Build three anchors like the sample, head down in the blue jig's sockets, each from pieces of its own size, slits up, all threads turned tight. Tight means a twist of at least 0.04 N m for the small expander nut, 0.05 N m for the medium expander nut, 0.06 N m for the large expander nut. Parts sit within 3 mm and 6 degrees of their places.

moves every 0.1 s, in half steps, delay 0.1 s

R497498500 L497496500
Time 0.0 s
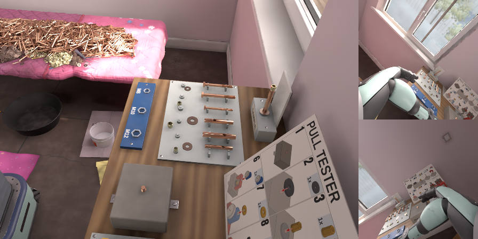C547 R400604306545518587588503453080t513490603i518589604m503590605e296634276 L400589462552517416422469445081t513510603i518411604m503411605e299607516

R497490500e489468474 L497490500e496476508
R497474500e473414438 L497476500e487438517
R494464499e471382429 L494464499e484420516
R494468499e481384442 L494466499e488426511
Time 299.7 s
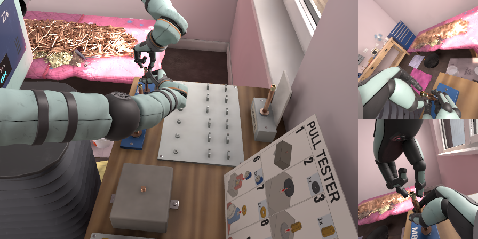C547 R479654437421545540545500589000t513530605i514547605m505537562e475602341 L481642436500600500596500470008t512475604i513445605m506464561e459575480

L498496497500402500500m500500501
L498498497500402500500
L499498498500404500500
L499498498500404500500
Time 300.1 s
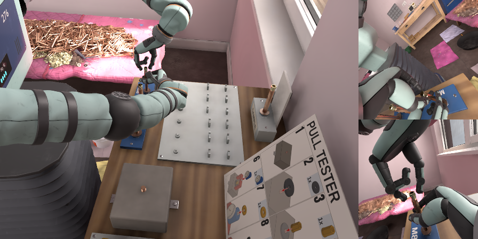C547 R479654437421545540545500589000t513530605i514547605m505537562e475602341 L481642436500600500590500543008t512475604i513445605m506464562e446584488

L498498497502404499500e426534534
L498498497502402499500
L498496497500402500500
L498496497499402498500
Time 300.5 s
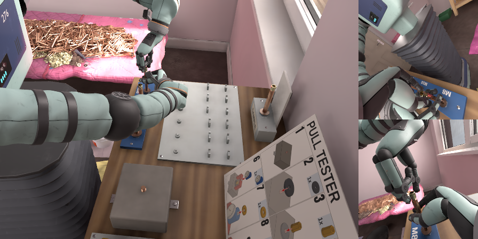C547 R479654437421545540545500589000t513530605i514547605m505537562e475602341 L481642436500600501537500593008t512475604i513445605m506464562e429590495

L498498497499402498500e422510519
L499498498500402500500
L499498498500408500500e438506510
L499496496499430498500
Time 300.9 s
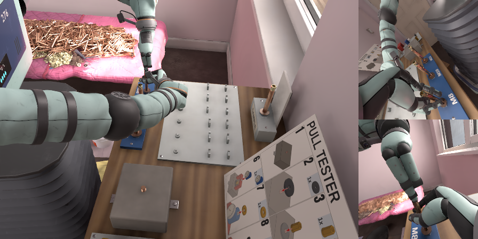C547 R479654437421545540545500589000t513530605i514547605m505537562e475602341 L481642436500600501464499593008t512475604i513445605m506464562e414591499

L499496496499454498500
L498498497500476500500
hold
hold
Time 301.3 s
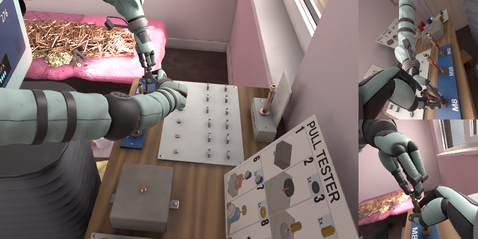C547 R479654437421545540545500589000t513530605i514547605m505537562e475602341 L481642436500600500438500579008t512475604i513445605m506464562e410592499

L498496497500502500500t500498500i500502500
L498496497500504500500t500496500i500504500
L499498498500506500500t500496500
L499498498500508500500t500496500i500504500
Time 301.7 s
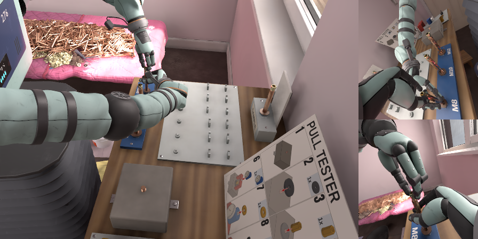C547 R479654437421545540545500589000t513530605i514547605m505537562e475602341 L481642436500600500440500580004t513473604i513448605m506464562e411592499

L498496497500512500500t500496500i500504500
L497496500502520499500t500496500i500504500
L497498500502538499500t500498499i500502499
L498498497500558500500t500493497i501507497m500500499
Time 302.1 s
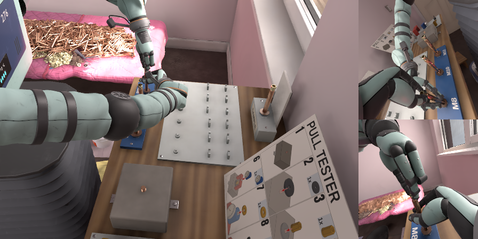C547 R479654437421545540545500589000t513530605i514547605m505537562e475602341 L481642436500600500455500590001t513471605i513450606m506464562e413591499

L498498497500576500500t501489496i502511496m500500497
L499498498500592500500
L499496498500598500500t501489496m500500497
L498496497500598500500m500500497
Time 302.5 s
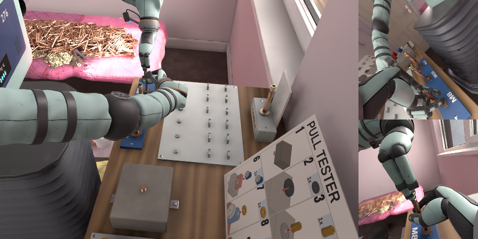C547 R479654437421545540545500589000t513530605i514547605m505537562e475602341 L481642436500600499519500598000t513470604i513451605m506464559e427590496

L498496497502598499500
L497496500502600499500m500500497
L497496500503600500500
L498496497503598500500
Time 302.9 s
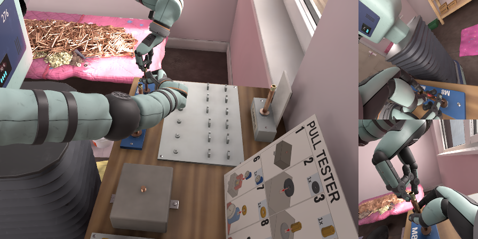C547 R479654437420545540545500589000t513530605i514547605m505537562e475602341 L481642436500600499581500559000t513469604i513451605m506464556e444585489

L499496498502598499500t501490497i502511496m500500498
L497496500502598499500
L497496500502600499500
L499498498502600499500m500499499
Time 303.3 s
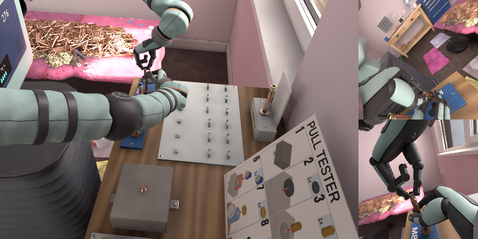C547 R479654437420545540545500589000t513530605i514547605m505537562e475602341 L481642436500600499599500488000t513470604i514451605m506464554e457577481

L499496498502598499500
L499496498500598500500
L499496498500598500500
L498496497500598500500
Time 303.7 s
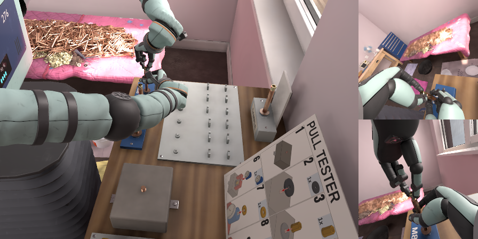C547 R479654437420545540545500589000t513530605i514547605m505537562e475602341 L481642436500600499564500423000t513470604i514451605m506463553e465567474

L498496497500598500500
L499496498502596499500e504468492
L499498498502596499500
L498498497500592500500
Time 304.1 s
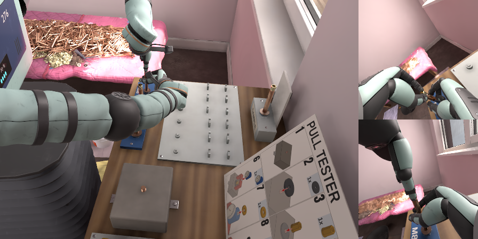C547 R479654437420545540545500589000t513530605i514547605m505537562e475602341 L481642437500600500495500400000t513470604i514451605m506463553e466559472

L498496497500570500500
L498496497500544500500
L499496498500522500500
L499496498
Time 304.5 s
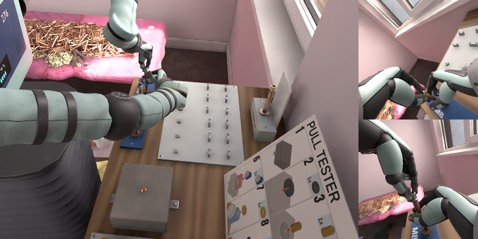C547 R479654437421545540545500589000t513530605i514547605m505537562e475602341 L481642436500600500457500410000t513470604i514451605m506463553e464555473

hold
hold
L499496498500496500500t502492497i501508497
L499496498500492500500t500497499i500503499
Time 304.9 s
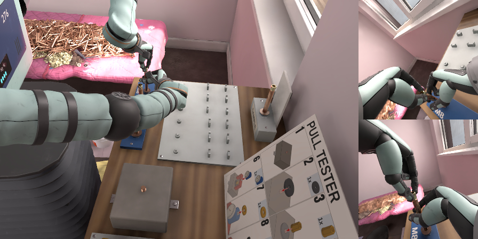C547 R479654437421545540545500589000t513530605i514547605m505537562e475602341 L481642436500600500458500409000t513470604i514451605m506463553e464555473

L498498497500486500500t500501500i500499500
L496498498500480500500t500501500i500499500
L497496500500460500500t500502500i500498500
L499496498500438500500t500502500i500498500
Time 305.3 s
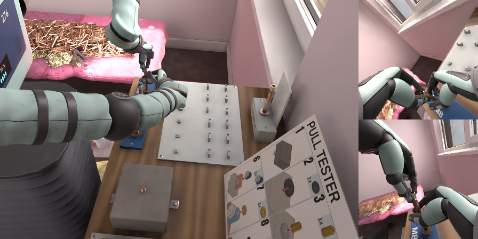C547 R479654437421545540545500589000t513530605i514547605m505537562e475602341 L481642436500600500476500403004t513472604i514449605m506463553e465556472

L499498498500416500500t500503500i500497500
L499498498500400500500m500500501
L498496497500396500500t500502500m500501504
L496496498500394500500i499499500m500500505e487550519
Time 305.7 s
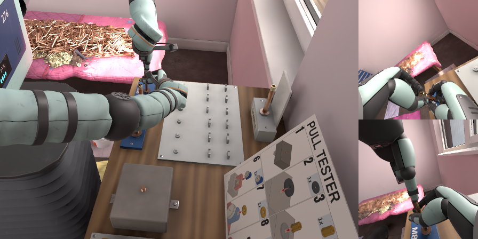C547 R479654437421545540545500589000t513530605i514547605m505537562e475602341 L481642436500600500546500411008t513475604i514447605m506463554e466564472

L497498500500394500500t500501500i499499500m500500505
L497498500500394500500m500500502
L497498500500394500500m499500502
L499498498500394500500m499500502
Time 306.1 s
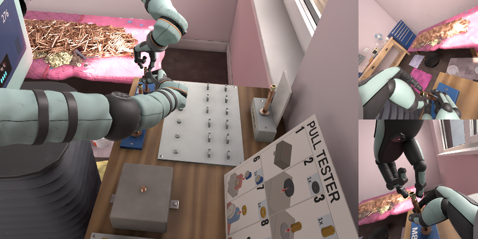C547 R479654437421545540545500589000t513530605i514547605m505537562e475602341 L481642436500600499596500473009t513475604i513446605m506463559e459575479

L498498497500394500500
L496496498502394499500m500500502
L496496498502392499500m500500502e429552539
L498498497500392500500
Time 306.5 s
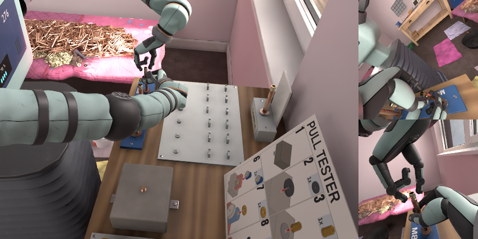C547 R479654437421545540545500589000t513530605i514547605m505537562e475602341 L481642436500600500585500552009t513475604i513445605m505463561e446585488

L499498498500394500500
L499498498500394500500
L498498497499392498500
L498498497500392497500
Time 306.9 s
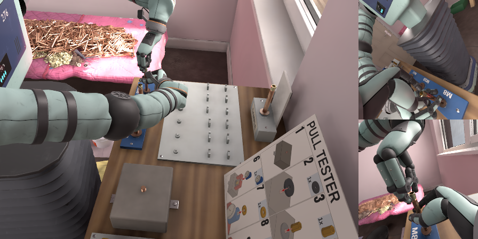C547 R479654437421545540545500589000t513530605i514547605m505537562e475602341 L481642436500600500520500598009t513475604i513445605m505463562e427591496

L499498496502394499500
L499496496499398498500
L499496496498422497500
L499496496499454498500
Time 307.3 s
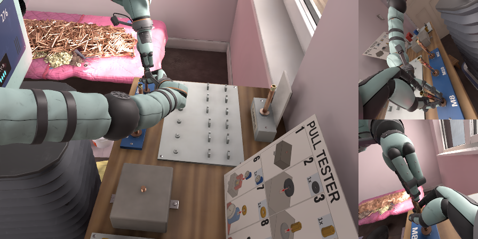C547 R479654437421545540545500589000t513530605i514547605m505537562e475602341 L481642436500600500450500587009t513475604i513445605m505463562e412591499

L499496496500478500500
hold
hold
hold
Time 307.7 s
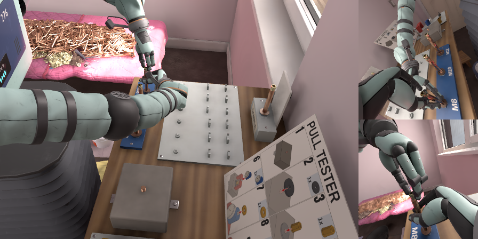C547 R479654437421545540545500589000t513530605i514547605m505537562e475602341 L481642436500600500442500581009t513475604i513445605m505463562e411592499

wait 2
L499498498502496499500t500496500i500505500
L499498498502494499500
L498498497500500500500t500496500i500505500
L498496497500506500500t500496500i501505500
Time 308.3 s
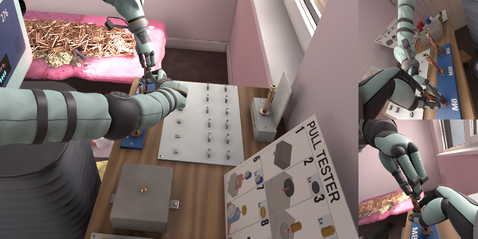C547 R479654437421545540545500589000t513530605i514547605m505537562e475602341 L481642436500600500440500580004t513472604i513449605m505463562e411592499

L499496498500512500500t500496500i501505500
L499498498500520500500t500498499i500503499
L496498498500538500500t501494498i501507497m500500499
L496498498500558500500t501489496i502511495m500500497
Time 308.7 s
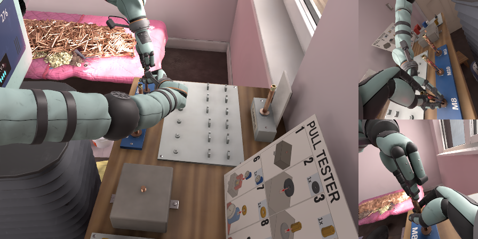C547 R479654437421545540545500589000t513530605i514547605m505537562e475602341 L481642436500600500451500587002t513472605i513451606m505463562e413591499

L499496498500576500500t501488496
L499496498500590500500t501488496i502511496m500500497
L498496497500598500500m500500497
L498496497500600500500
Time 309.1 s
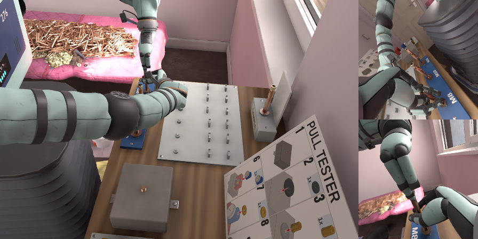C547 R479654437421545540545500589000t513530605i514547605m505537562e475602341 L481642436500600500509500600000t513471604i514452605m505463559e427590496

L499496498502598499500m500500497
L499496498502598499500
L497496500502598499500
L497496500502598499500m500500498
